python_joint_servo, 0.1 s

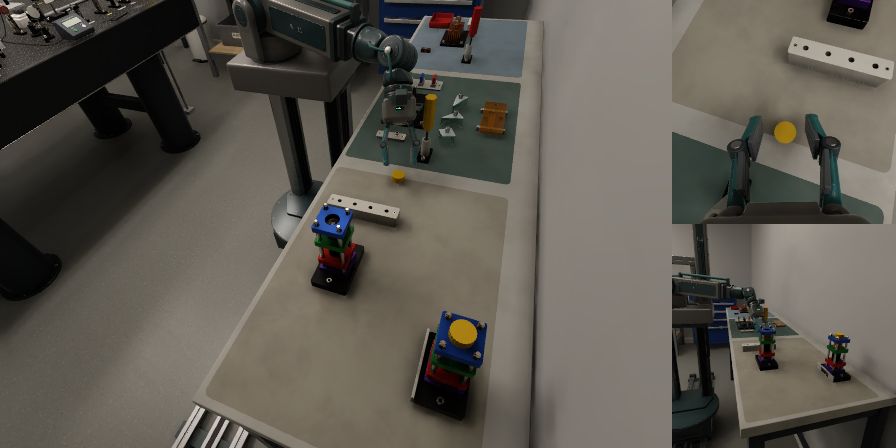R joints -67 87 6 7 -34 -60 -123, 377 485 64, 62 23 -75, 34 -94 0, 49. Torso joints 653. Camera 1009 624 572, -59 -30 -75, -37 93 -8
arm.servo_j([-1.166, 1.511, 0.006, 0.007, -0.585, -1.053, -2.147])
arm.gripper.move(0.049)
torso.move(0.653)

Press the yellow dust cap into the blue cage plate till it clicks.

arm.servo_j([-1.166, 1.469, 0.006, 0.008, -0.598, -1.019, -2.121])
